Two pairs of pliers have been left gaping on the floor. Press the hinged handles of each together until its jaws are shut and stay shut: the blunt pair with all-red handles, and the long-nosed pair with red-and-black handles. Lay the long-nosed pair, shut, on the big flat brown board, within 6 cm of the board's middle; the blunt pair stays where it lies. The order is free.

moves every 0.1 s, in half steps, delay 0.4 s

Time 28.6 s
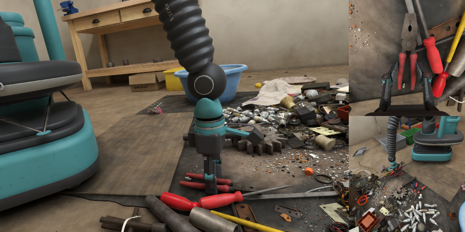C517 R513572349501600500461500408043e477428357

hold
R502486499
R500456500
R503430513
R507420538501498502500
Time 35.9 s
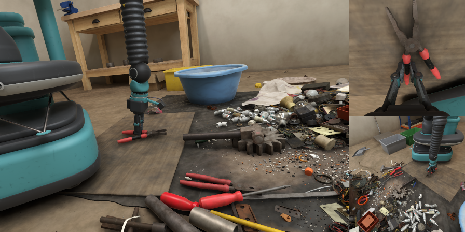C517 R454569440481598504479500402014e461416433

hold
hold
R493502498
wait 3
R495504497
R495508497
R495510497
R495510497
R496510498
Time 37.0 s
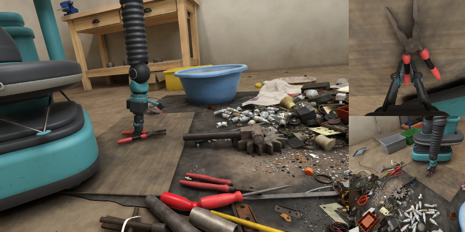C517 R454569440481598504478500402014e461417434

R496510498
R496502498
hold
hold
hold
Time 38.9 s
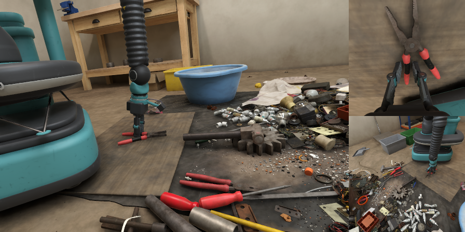C517 R454570440481598504479500402027e462418434

R500512472500486500540
R497508487500494500536
hold
R493504498
hold
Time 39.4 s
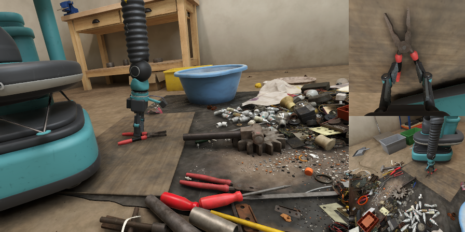C517 R455567433481598501493500400053e463414429

R493506498
R495516497
R495526497
R493530498
R494524499500500500486
R496512498
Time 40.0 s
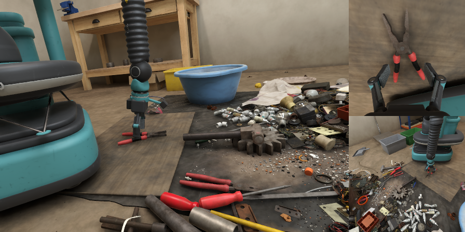C517 R455567433481598501494500400080e464415429

R496500498500500500472
R496496498
R496498498500500500460
R495500497500500500462
R495500497
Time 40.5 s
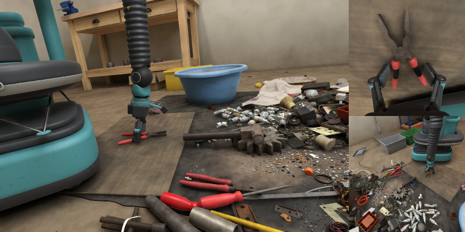C517 R456572433481598501494499400080e465420430

hold
hold
R493504498502500499490
R493504498502500499490
R495504497500500500490
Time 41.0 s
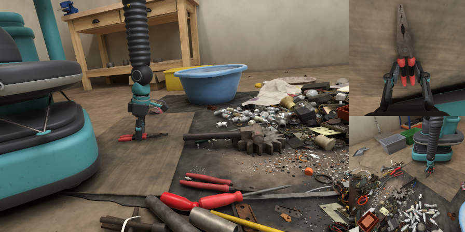C517 R456570433481598500494499400038e464418429

hold
hold
hold
R493504498501500502513
hold
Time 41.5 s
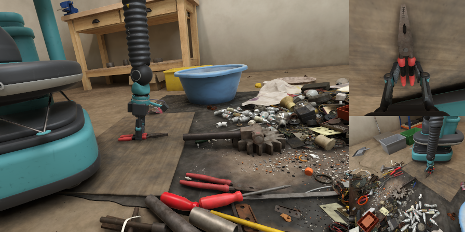C517 R456570433481598500494499400036e464418429

hold
hold
hold
hold
R496486498
R496452498
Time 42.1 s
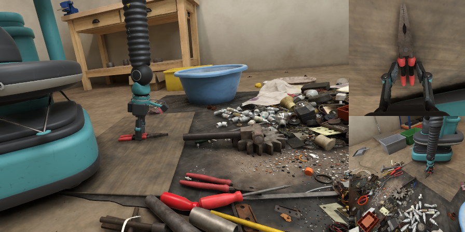C517 R456570433481598501494500400049e465418429

R496422498500500500540
R496408498500500500540
R496408498500500500540
R499416498500500500540
R497440497500500500540
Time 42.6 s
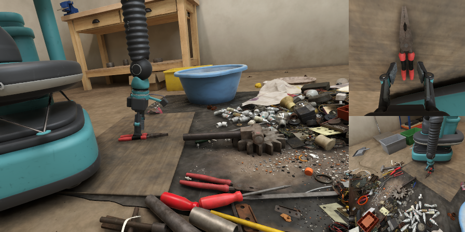C517 R456563433481598501494500400049e463413428

R497474497500500500526
hold
R497506500501500502500
hold
hold
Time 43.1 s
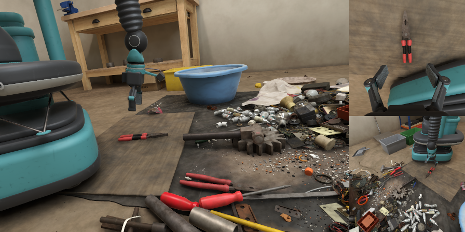C517 R456541433482598501494500400090e453391423

hold
hold
hold
hold
hold
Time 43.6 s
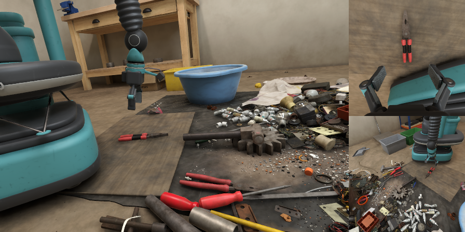C517 R456541433481598501494500400096e453391422

hold
hold
hold
hold
hold
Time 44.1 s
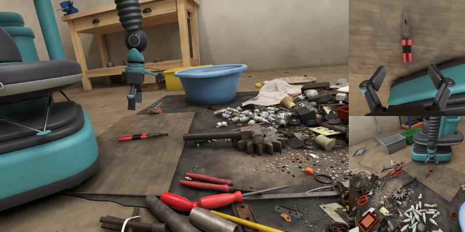C517 R456541433481598501494500400096e453391422

done
